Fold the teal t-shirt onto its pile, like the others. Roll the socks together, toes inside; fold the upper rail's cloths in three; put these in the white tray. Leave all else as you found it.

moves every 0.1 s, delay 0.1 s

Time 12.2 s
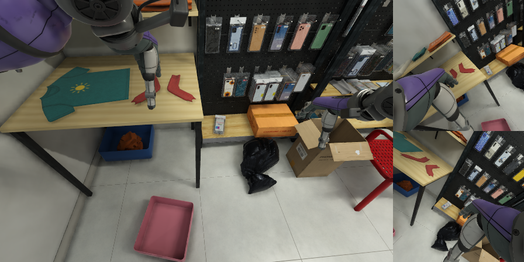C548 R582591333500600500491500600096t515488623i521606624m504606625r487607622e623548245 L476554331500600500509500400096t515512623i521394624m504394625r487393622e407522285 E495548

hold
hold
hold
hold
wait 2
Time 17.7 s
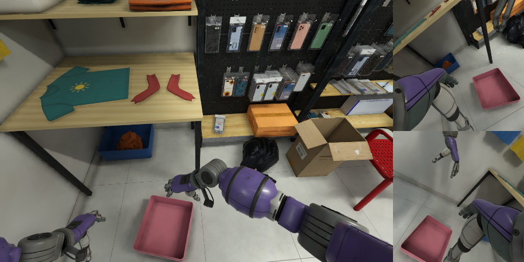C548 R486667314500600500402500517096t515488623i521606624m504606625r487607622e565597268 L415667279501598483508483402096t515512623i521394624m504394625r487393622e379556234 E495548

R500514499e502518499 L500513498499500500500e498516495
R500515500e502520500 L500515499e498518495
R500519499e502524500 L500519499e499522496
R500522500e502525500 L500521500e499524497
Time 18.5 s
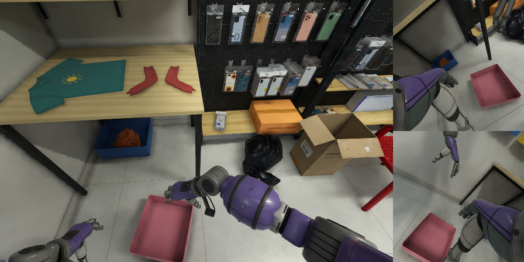C548 R487667307500600499402500518096t515488623i521606624m504606625r487607622e566597262 L415667273501598482508482402096t515512623i521394624m504394625r487393622e379556226 E495548

R500520501e501522500 L500520501e500522499
R500521500e501522500 L500520501e500522499
R499520500e501522500 L500520500e500521499
R500522500e501522500 L500522500e500522499
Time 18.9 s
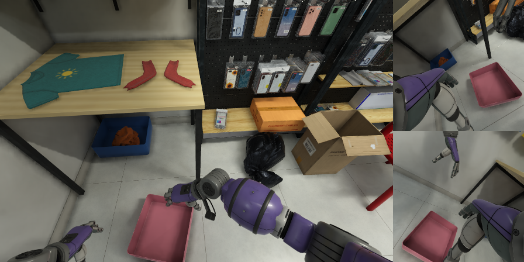C548 R487667305500600499402500517096t515488623i521606624m504606625r487607622e567599259 L416667270501598482508482402096t515512623i521394624m504394625r487393622e380558222 E495548

R500522501e500522500 L500522501e500523499
R500521501e500522500 L500521501e500522499
R500521500e500522500 L500522500e500522499
R500521500e501521500 L500521500e500521500
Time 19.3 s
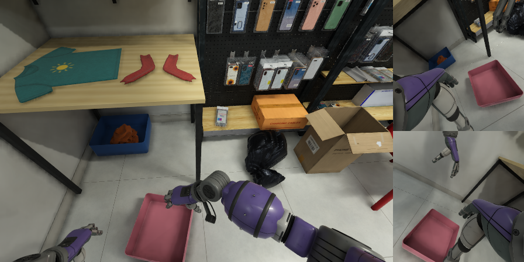C548 R487667303500600499402500517096t515488623i521606624m504606625r487607622e567599257 L416667269501598482508482402096t515512623i521394624m504394625r487393622e380558220 E495548

R500522500e500521500 L500522500e500522500
R500521500e500521500 L500521500e500522499
R500521500e500522500 L500522500e500522499
R500521501e501522501 L500521500e500521500
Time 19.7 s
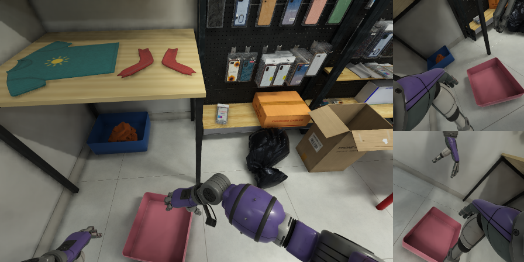C548 R488667301500600499402500517096t515488623i521606624m504606625r487607622e567599255 L416667266501598482508482402096t515512623i521394624m504394625r487393622e380559218 E495548

R500522501e501522501 L500522501e500522500
R500522500e501522501 L500522500e500522500
R500522500e501523500 L500522500e500522500
R500520500e501522500 L500520500e499520501
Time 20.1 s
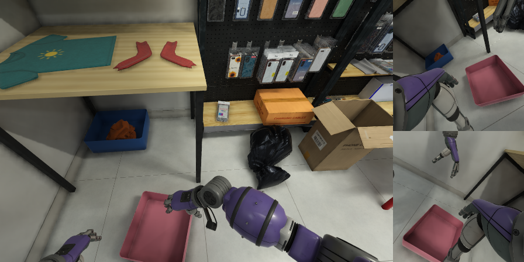C548 R488667299500600499402500517096t515488623i521606624m504606625r487607622e567598254 L416667265501598482508482402096t515512623i521394624m504394625r487393622e380558216 E495548

R500521500e501523500 L500521500e499521501
R500522500e502523501 L500522500e500522500
R500522500e502524501 L500522500e499522501
R500522500e502524501 L500522500e499522501
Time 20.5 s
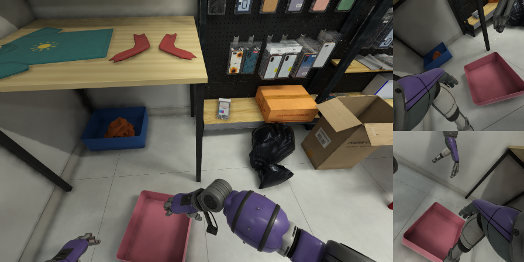C548 R488667296500600499402500517096t515488623i521606624m504606625r487607622e568599251 L416667262501598482508482402096t515512623i521394624m504394625r487393622e380557214 E495548

R500523500e502525501 L500523500e499523501
R500523501e502525501 L500523500e499523501
R500522501e502525501 L500522501e499522502
R500522500e502525501 L500522500e499521502
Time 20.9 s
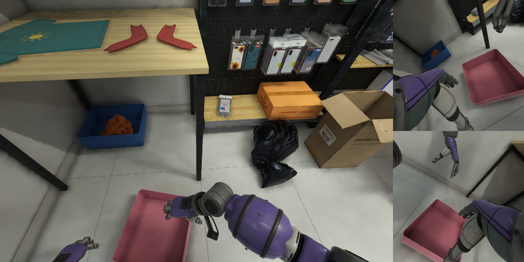C548 R488666294500600499402500518096t515488623i521606624m504606625r487607622e569599249 L417666259501598482508482402096t515512623i521394624m504394625r487393622e380556211 E495548

R500522500e503525501 L500521500e499521502
R500522500e503525502 L500521500e499521502
R500522500e503526501 L500522500e499522502
R500521500e503526501 L500522501e499522502
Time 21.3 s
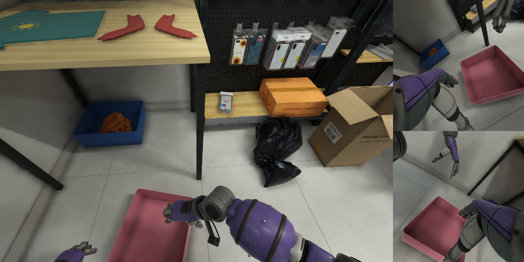C548 R489665290500600499402500518096t515488623i521606624m504606625r487607622e570599246 L417664256501598482508482402096t515512623i521394624m504394625r487393622e380555208 E495548

R500521501e502526501 L500522500e499522502
R500520501e502524502 L500520501e499520502
R500520500e502523502 L500521501e499520502
R500520500e502523501 L500521500e499520501
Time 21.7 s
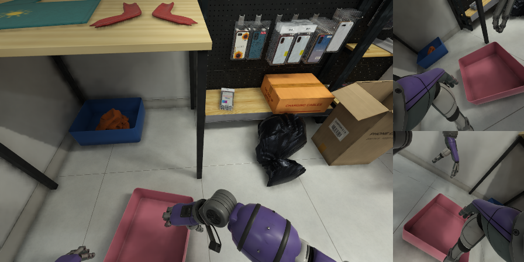C548 R489663286500600499402500518096t515488623i521606624m504606625r487607622e572600243 L417663252501598482508482402096t515512623i521394624m504394625r487393622e380554206 E495548

R500519501e503523501 L500519500e499519501
R500516501e503522502 L500516500e498516502
R500512501501500500500e503518501 L500512501501500500500e498512502
R500509500e502512500 L499509500e499509500
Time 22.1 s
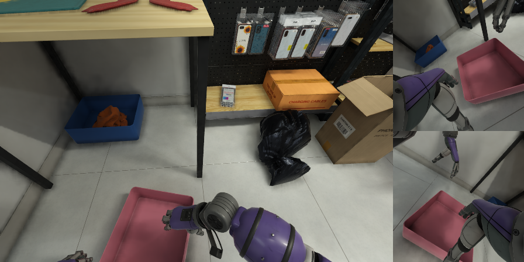C548 R489660284500600500402500517096t515488623i521606624m504606625r487607622e572599241 L418660249501598482508482402096t515512623i521394624m504394625r487393622e380551203 E495548

R500507500e501507500 L500506500e501507497
hold
hold
L500501500
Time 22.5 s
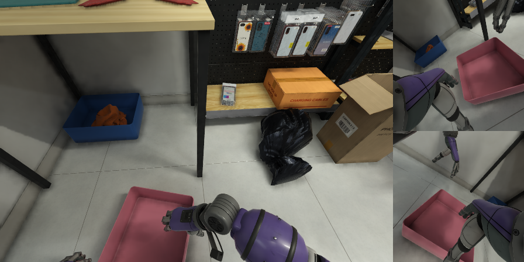C548 R489660283500600500402500518096t515488623i521606624m504606625r487607622e573600240 L418660249501599483508483402096t515512623i521394624m504394625r487393622e380551202 E495548

hold
hold
R500509500t500502501i500498501m500498500r500498500
R499518500t500507501i500493501m500492500r500492500
R499529501t500511501i500489501m500488500r500488500
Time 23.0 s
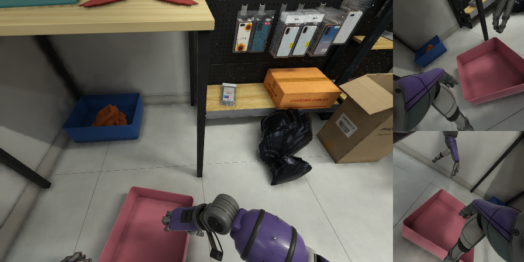C548 R489662283500600500402500517096t515489623i521604625m504605625r488605622e572600240 L418660249501598483508483402096t515512623i521394624m504394625r487393622e380552202 E495548

R499537502t500512500i500487500m500488500r500488500
R499541502t500512500i500489500m500488500r500488500
R499541502t500512500i500489500m500488500r500488500
R499540501500501501500t500512500i500489500m500488500r500489500
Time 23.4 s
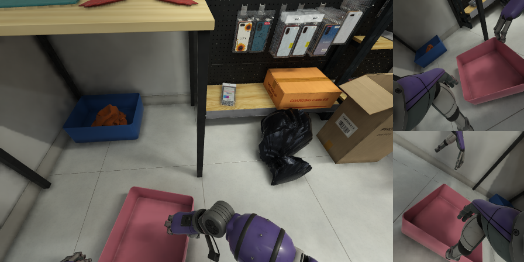C548 R489677284500600500402500517069t515504624i521588625m504589625r488589622e566601242 L418660249501598483508483402096t515512623i521394624m504394625r487393622e380552202 E495548

R499542500i500496500m500499500r500495500
R499542501t500501500i500499500m500499500
R500539500t500501500i500499500m500499500r500498500
R501533500t500512499i500491499m500494499
